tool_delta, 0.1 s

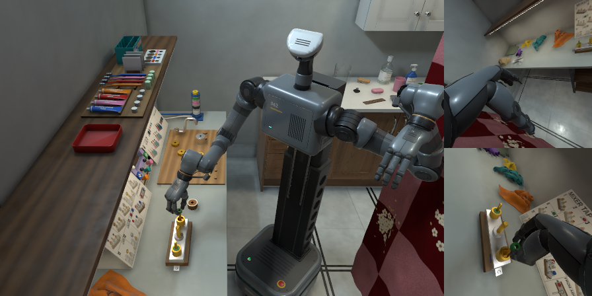R -178 1023 949, 1 100 -1, -66 0 -75, 16, tips 17 29 124, 25 62 125, 6 61 124, -14 43 56. L 486 613 724, 0 100 0, 69 0 72, 96, tips 17 13 122, 29 -106 123, 6 -107 125, -18 -107 121. Base. Camera 1158, 0 60 80, 100 0 0

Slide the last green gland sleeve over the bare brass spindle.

R499499503500500500485t502514496i499492497m500495498r500500500 L500500500
